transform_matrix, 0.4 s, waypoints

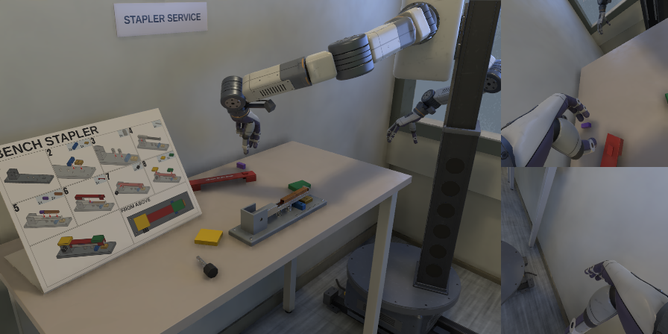R 100 -380 710, 0 0 -100, 97 26 0, 96, tips 15 -12 123, 21 106 124, 4 106 125, -13 107 122, -28 104 102. L 484 487 901, 6 -3 -100, -7 100 -4, 39, tips 15 -20 125, 24 -74 125, 7 -74 125, -10 -40 66, -21 -39 60. Base. Camera -40 1607 1339, 39 -84 -38, -91 -42 0
right matrix: -0.258 0.966 0.001 0.100 0.966 0.258 0.002 -0.380 0.002 0.002 -1.000 0.710; gripper: 0.096; thumb: 0.015 -0.012 0.123; index: 0.021 0.106 0.124; middle: 0.004 0.106 0.125; ring: -0.013 0.107 0.122; little: -0.028 0.104 0.102
left matrix: -0.996 -0.067 0.061 0.484 -0.069 0.997 -0.033 0.487 -0.059 -0.037 -0.998 0.901; gripper: 0.039; thumb: 0.015 -0.020 0.125; index: 0.024 -0.074 0.125; middle: 0.007 -0.074 0.125; ring: -0.010 -0.040 0.066; little: -0.021 -0.039 0.060
base: 0.000 0.000 0.000

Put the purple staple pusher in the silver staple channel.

right matrix: -0.258 0.966 0.002 0.100 0.966 0.258 0.003 -0.380 0.002 0.002 -1.000 0.710
left matrix: -0.956 0.279 0.087 0.536 0.278 0.960 -0.025 0.436 -0.091 0.000 -0.996 0.878
